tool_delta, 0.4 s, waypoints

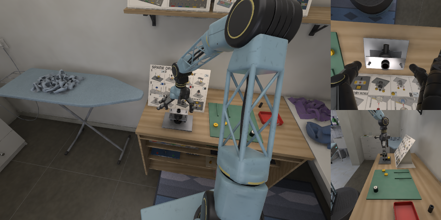R 84 703 708, 0 100 -1, -99 0 17, 132, tips 0 -79 176, 30 123 159, 0 76 178, -30 122 159. Camera 1638, 0 71 70, 100 0 0

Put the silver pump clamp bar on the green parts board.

R500500519500500500501t500500500i500502498m500500500r500504496
